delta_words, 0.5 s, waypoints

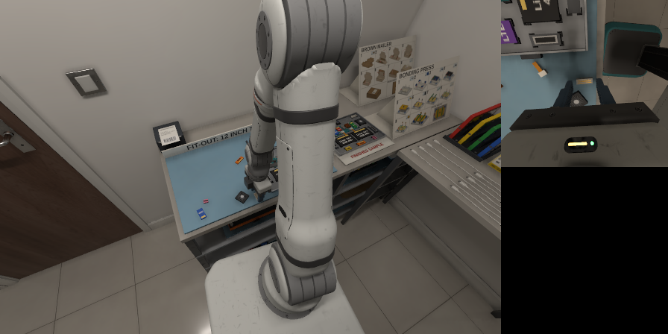R 24 657 396, 0 100 0, 44 0 -90, 44. Base. Head -17 52. Camera 697, 0 78 62, 100 0 0

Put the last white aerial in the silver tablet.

R down 14 B500500500
